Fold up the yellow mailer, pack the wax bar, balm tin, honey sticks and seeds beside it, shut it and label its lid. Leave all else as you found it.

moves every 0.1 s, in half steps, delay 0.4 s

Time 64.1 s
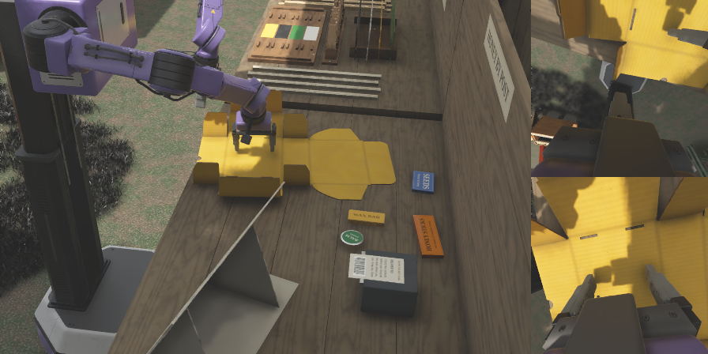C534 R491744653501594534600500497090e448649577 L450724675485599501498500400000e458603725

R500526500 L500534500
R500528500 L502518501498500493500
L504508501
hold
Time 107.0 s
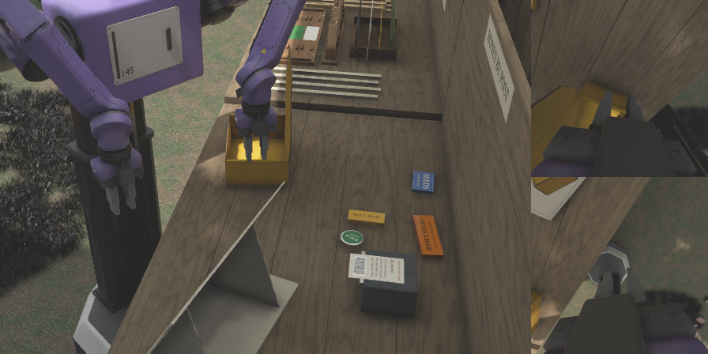C534 R418710532500600500417500444027e371585536 L493717590500600501402500482027e524600633

L500498503 B513498474
B508498483
R503498502500498500500 L502498504 B504498491
hold
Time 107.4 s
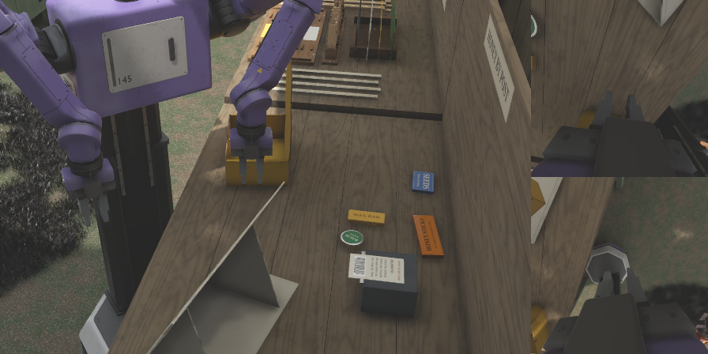C534 R407710524500600500409500459027e362585535 L490717568500600501400500499027e528600609

hold
R500500500
hold
hold
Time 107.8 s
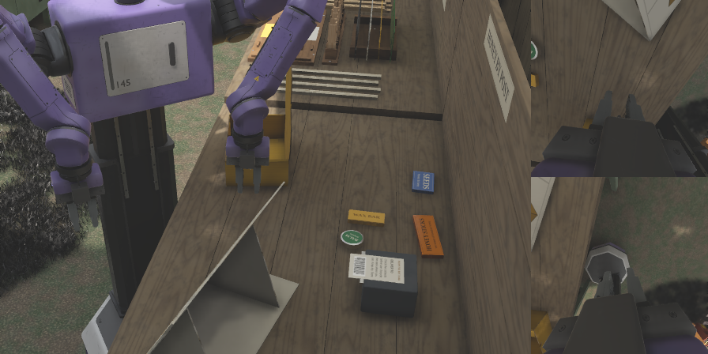C534 R405710522500600500408500462027e361585534 L489717563500600501400500503027e529600604

hold
hold
hold
L550504497500500500505 B500500500
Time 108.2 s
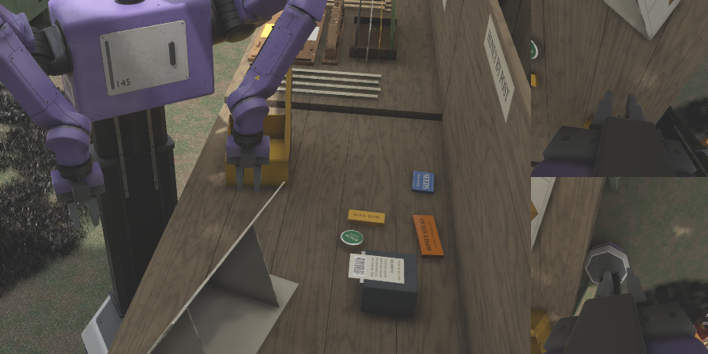C534 R405710522500600500408500462027e360585535 L489717563500600501400500503027e528600604

L601508495498502499510
L643510491e563532576
L659512493500502497506e565540580
L664514494e557544577
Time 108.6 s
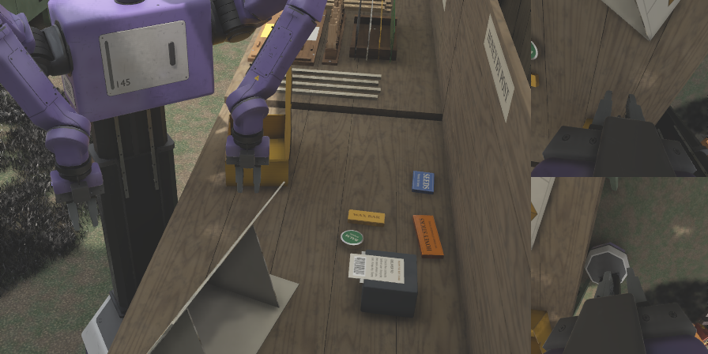C534 R404710522500600500408500462027e360585535 L489717563500600501400500503027e529600604

L665514495501502496510e549544568
L664514494e540544560
L665512493501502496509e533544549
L666514494e529546539
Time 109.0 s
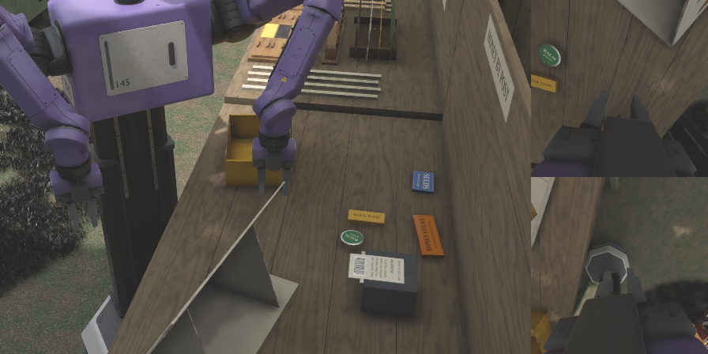C534 R405710522500600500408500462027e360585535 L510718561500600500400500504043e539605616

L668512492500502497505e524546528
L666512494500502497500e521546515
L666512494e516546505
L665512493499502494500e513548492
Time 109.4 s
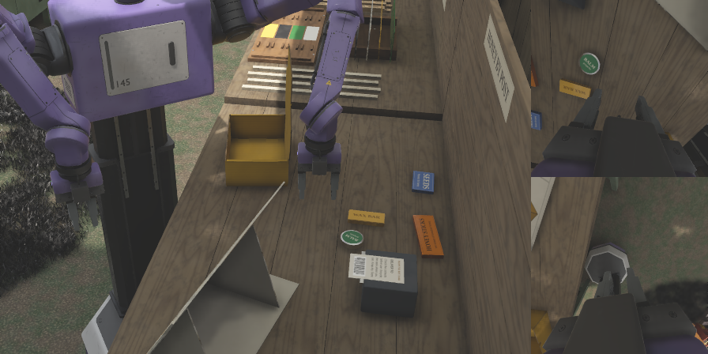C534 R404710522500600500408500462027e360585535 L536720560502600500400502505062e545613625

L665512493
L658510492
L646510491498502496500
L620508492
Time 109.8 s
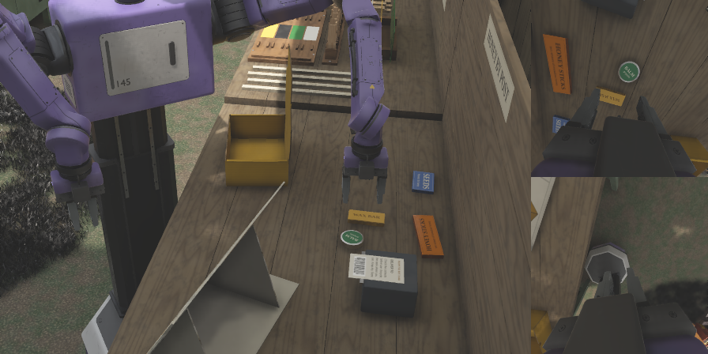C534 R405710522500600500408500462027e360585535 L562722559502600500400502506067e548620627

L593506492
L556504494
L528500496
hold
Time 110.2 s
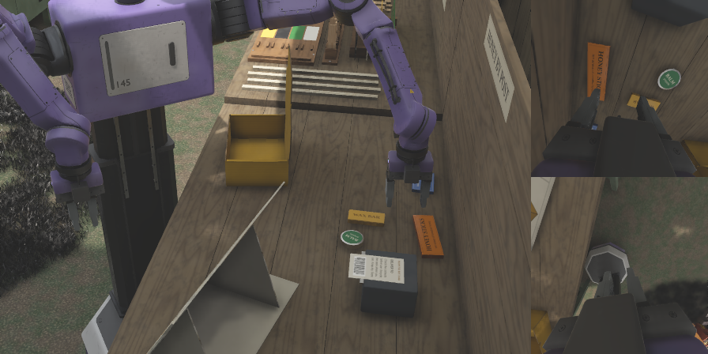C534 R405710522500600500408500462027e360585535 L586724559504600500400504507067e549628621

hold
L501500498
hold
hold
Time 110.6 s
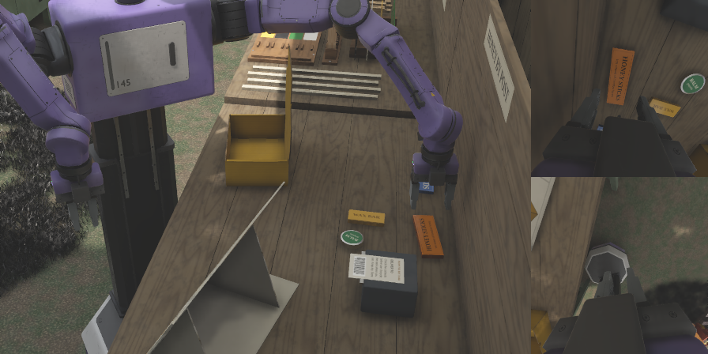C534 R405710522500600500408500462027e360585535 L596725558505600500400505507067e548632618

L502544497500496500500
L502584497501492498500
L502610497
L502608497
L501588498500498500500
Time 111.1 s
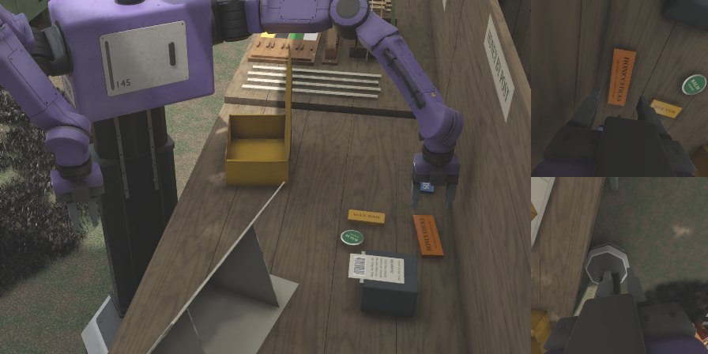C534 R404710522500600500408500462027e360585535 L596726558505600499400505507067e548632617

L500566500
L499540502
hold
hold
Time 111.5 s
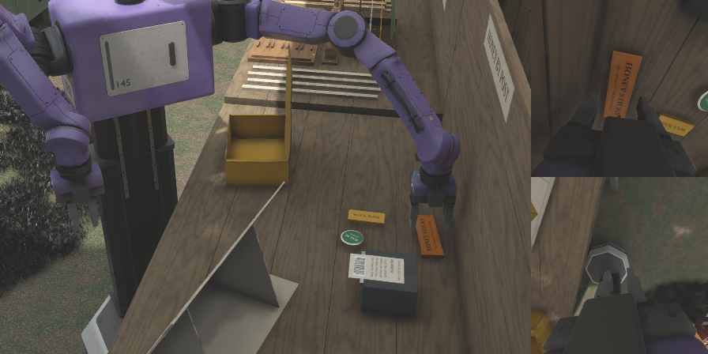C534 R405710522500600500408500462027e360585535 L597742557505600501400505504067e546643611

L500502500498500499496
hold
hold
hold
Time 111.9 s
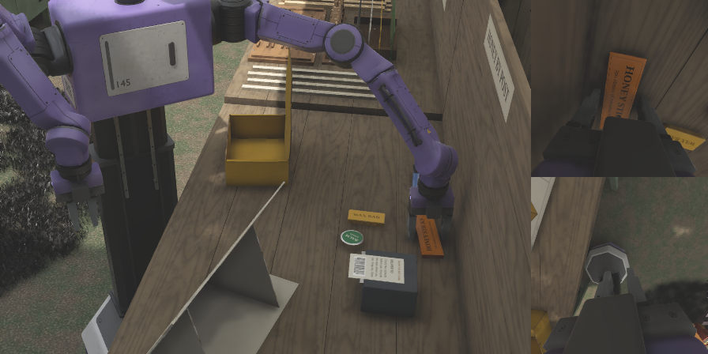C534 R405710522500600500408500462027e360585535 L596747557505600500400505503067e545647609

hold
L500500500500500500496
hold
L500500500500500500496
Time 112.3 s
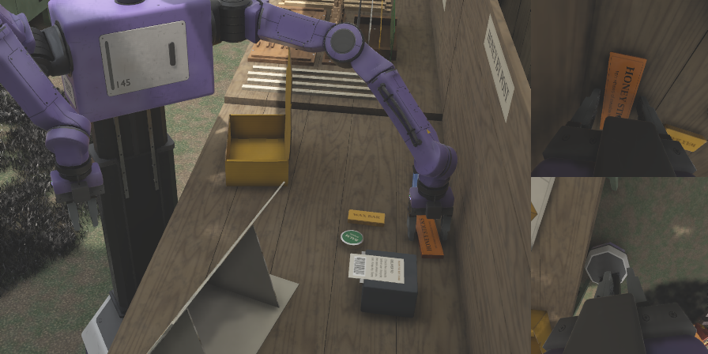C534 R405710522500600500408500462027e360585535 L596747557506600500400506503064e546647609

hold
hold
L500500500500500500496
hold
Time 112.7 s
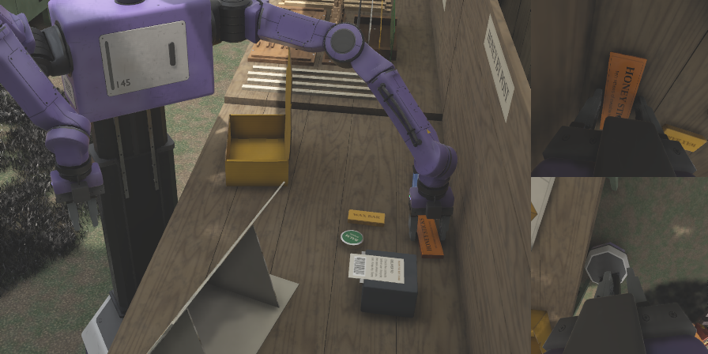C534 R405710522500600500408500462027e360585535 L596747557506600500400506503056e546647609

L499500502500500500496
hold
L499498502500500500496
L500498500
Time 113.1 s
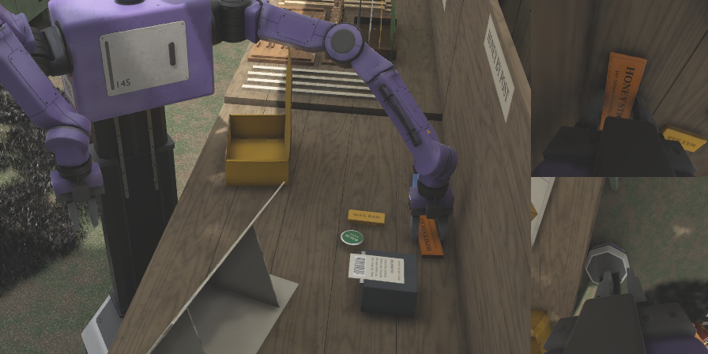C534 R405710522500600500408500462027e360585535 L596747557506600500400506503052e546647609

hold
L500500500500500500506
L498500499
hold
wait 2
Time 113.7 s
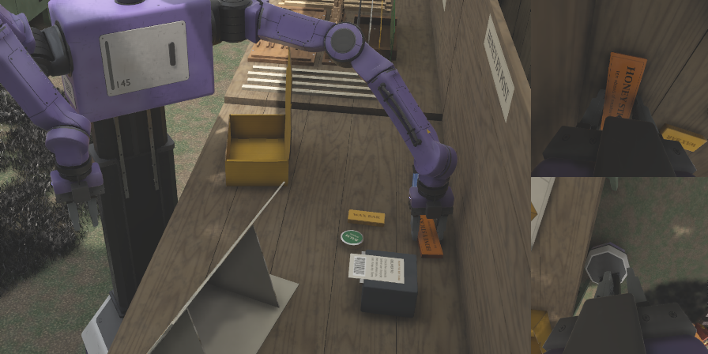C534 R405710522500600500408500462027e360585535 L596747557506600500400506503049e546646609

L492448501e514458525
L476404502500502500500e520420547
L435388504500508500500e522394568
L388408507500516503500
L351438509502520504500
L334458509502522504500
